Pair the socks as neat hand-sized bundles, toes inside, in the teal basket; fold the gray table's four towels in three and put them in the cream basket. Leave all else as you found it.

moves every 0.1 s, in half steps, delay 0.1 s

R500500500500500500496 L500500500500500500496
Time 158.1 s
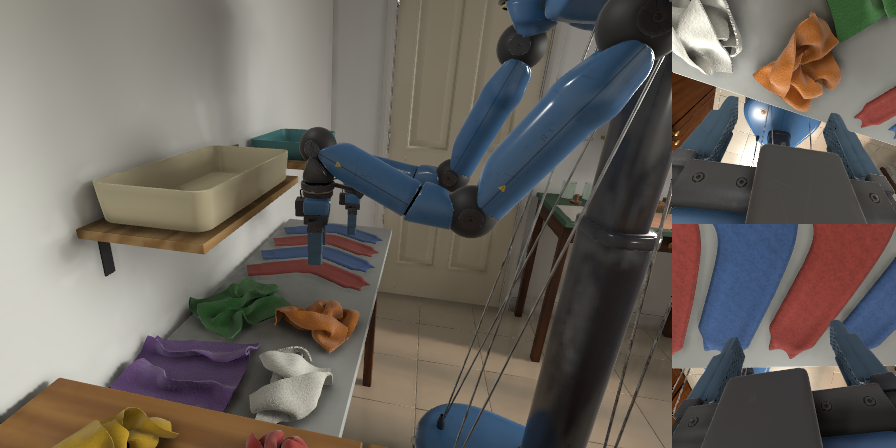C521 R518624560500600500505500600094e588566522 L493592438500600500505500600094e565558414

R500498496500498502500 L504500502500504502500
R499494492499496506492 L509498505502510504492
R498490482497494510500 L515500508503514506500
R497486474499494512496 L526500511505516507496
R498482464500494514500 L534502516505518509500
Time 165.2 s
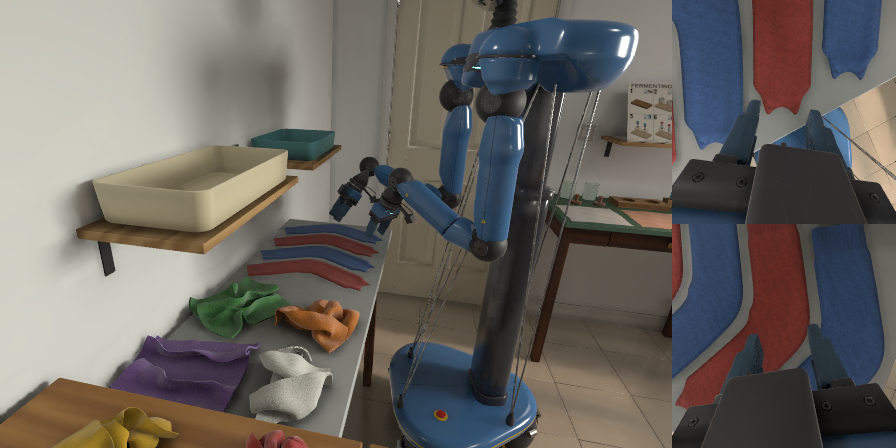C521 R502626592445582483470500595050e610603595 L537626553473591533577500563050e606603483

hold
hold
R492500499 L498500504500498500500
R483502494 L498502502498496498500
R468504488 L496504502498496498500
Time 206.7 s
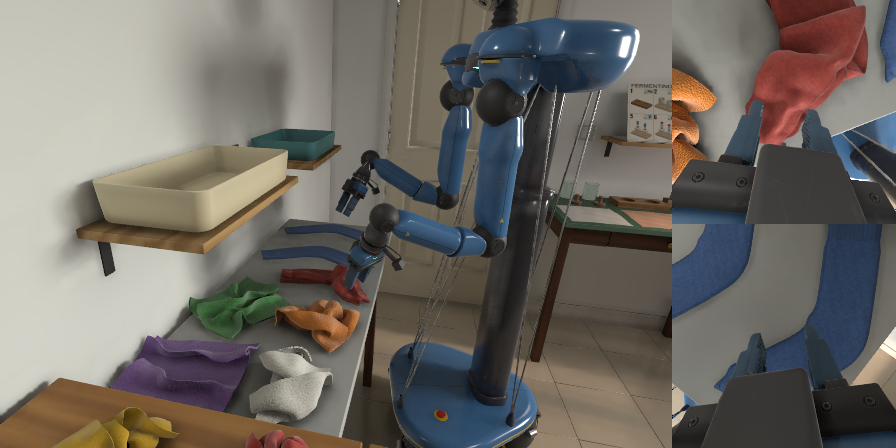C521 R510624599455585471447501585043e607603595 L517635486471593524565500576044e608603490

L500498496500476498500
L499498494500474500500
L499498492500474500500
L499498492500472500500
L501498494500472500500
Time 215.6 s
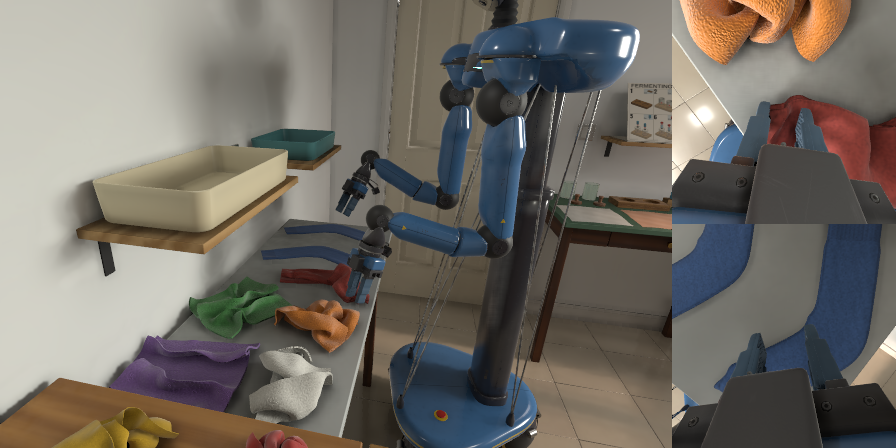C521 R510624600455585471447501585043e607603595 L517644477474595481441500580028e611603488

L502504498
L502504498500500498490
L502504500500500498490
hold
hold
L502504498500500500491
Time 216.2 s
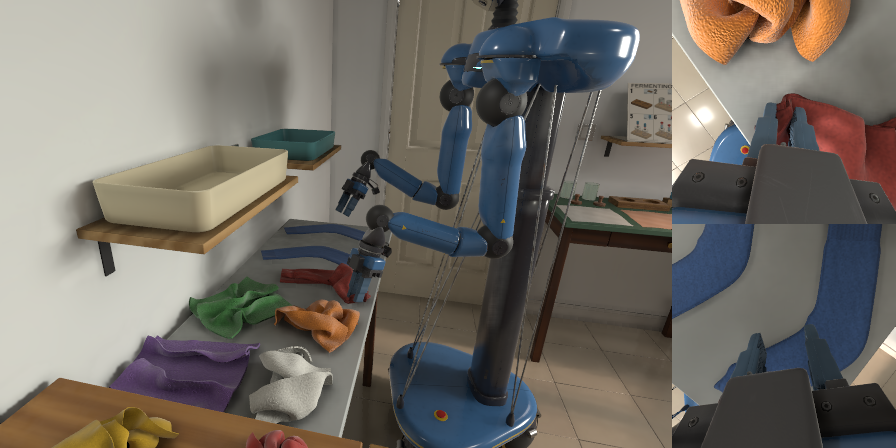C521 R510624600455585471447501585043e607603595 L517644477474595481441500580018e611603488

hold
hold
hold
L500504500500500498495
hold
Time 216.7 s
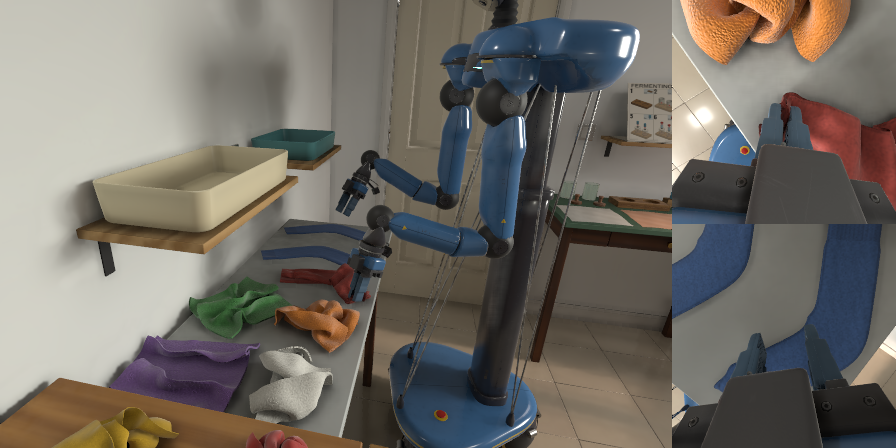C521 R510624600455585471447501585043e607603595 L517644477474595481440500580006e611603488

hold
hold
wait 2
L504498498
L508490497
L512482499
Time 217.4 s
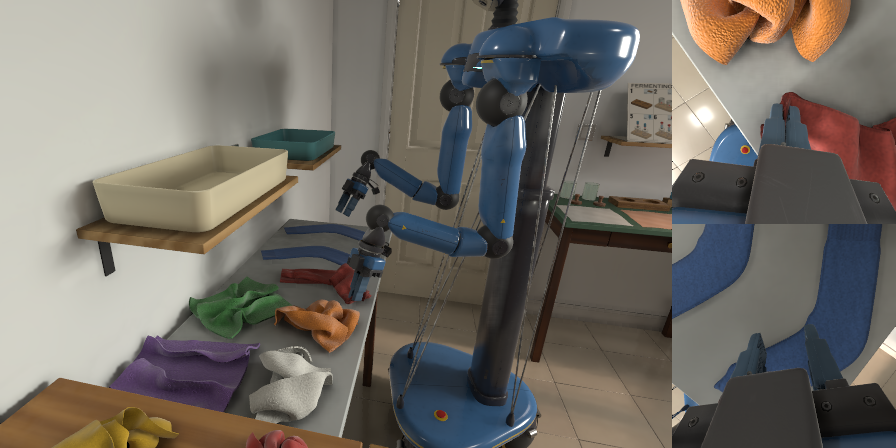C521 R510624599455585471447501585043e607603595 L518644476474595481440500580005e612603488

L516474498
L518474498
L520480496
L523490493
L525498493
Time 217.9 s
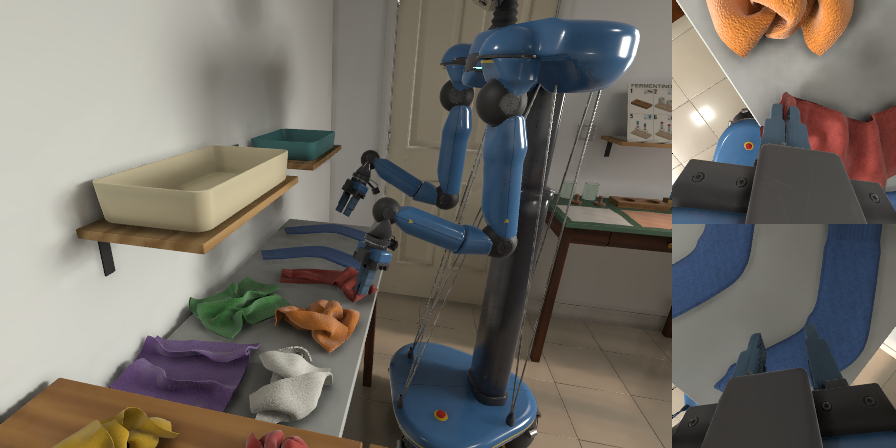C521 R510624599455585471447501585043e607603595 L523638476474595481440500580005e616602488

L529502490
L535506486
L535506486
L529504488
L517502492
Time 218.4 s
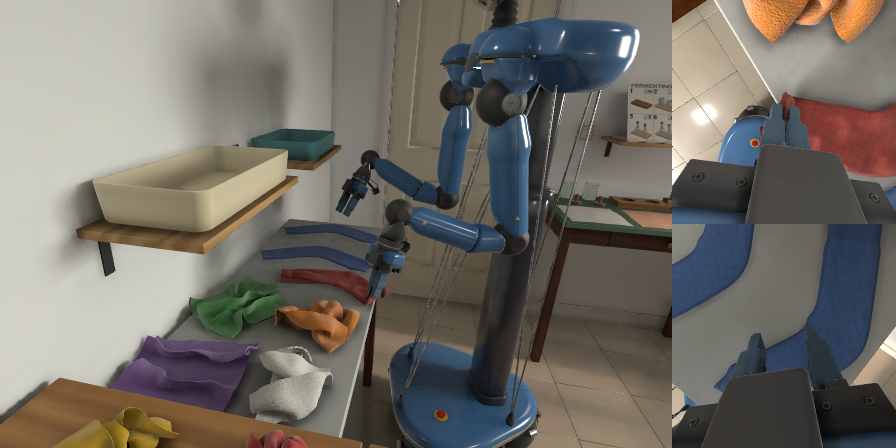C521 R510624599455585471447501585043e607603595 L531639472474595481441500580005e625600490

L506496499
L495488509
L488478518
L481474524
L477474527
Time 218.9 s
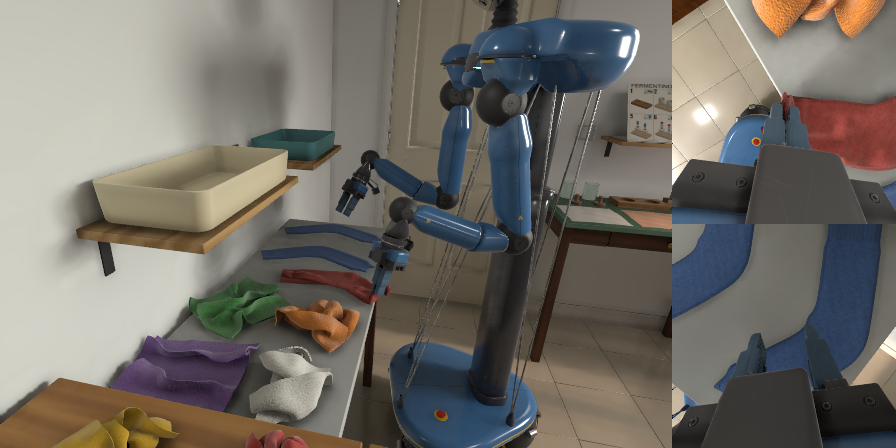C521 R510624599455585471447501585043e607603595 L531636474474595481440500580005e622601488

L477480527
L479488527
L479496527496500497500
L479500527493500495500
L479504527491500493500
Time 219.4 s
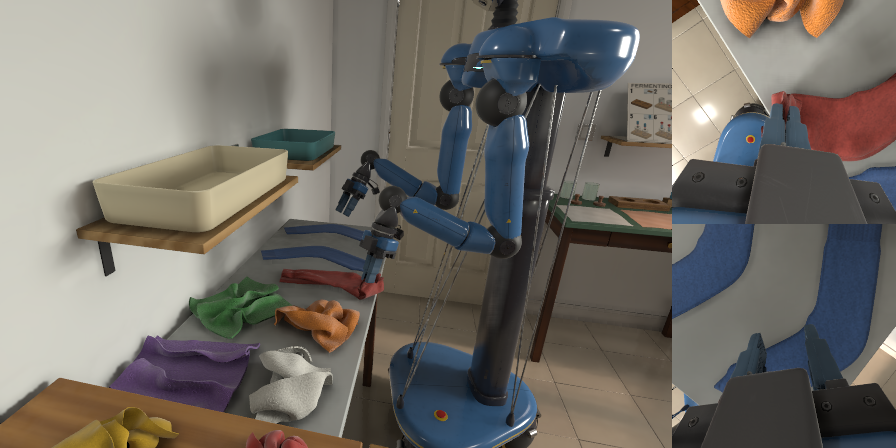C521 R510624599455585471447501585043e607603595 L524632483476595478440504580005e613603486

L479506527489502491500
L481506524487502490500
L483506522487500490500
L484506520489500491500
L486508518489500491500
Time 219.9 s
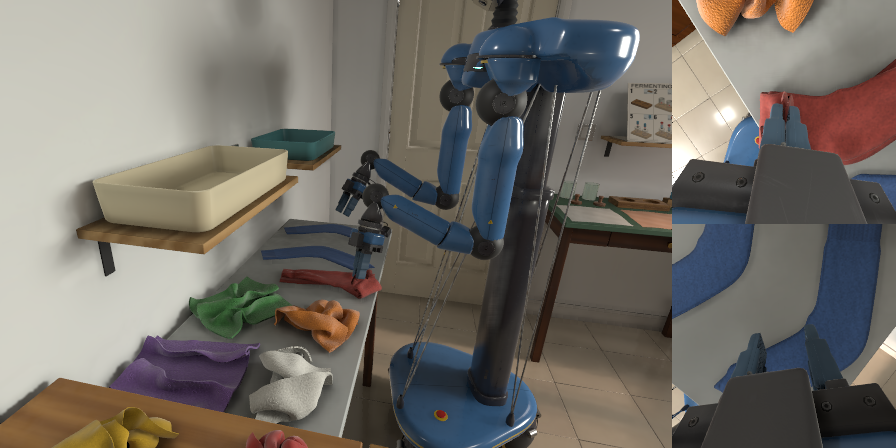C521 R510624599455585471447501585043e607603595 L519634489484593467442518579005e601603488

L488510516489500491500
L486512516489500491500
L488514516489500491500
L490516513489500491500
L491514511489500493500
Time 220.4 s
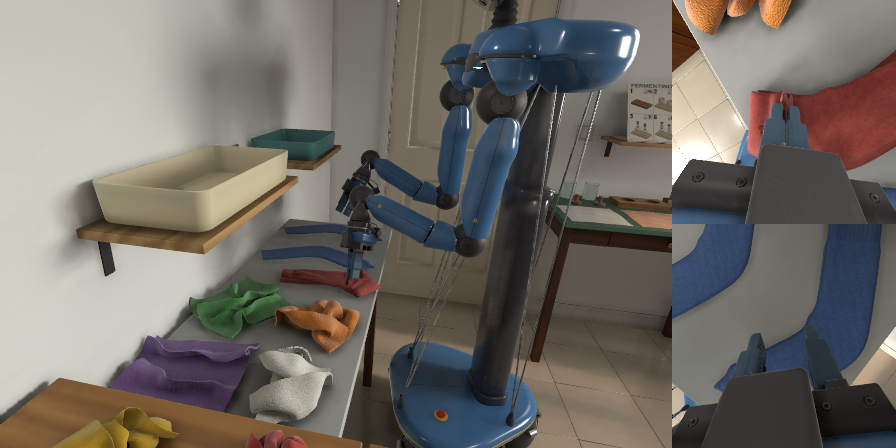C521 R510624599455585471447501585043e607603595 L515638494492590457444532577005e593603491

L493510509491500495500
L495508509496500497500
L497504504496500497500
L498502502
hold
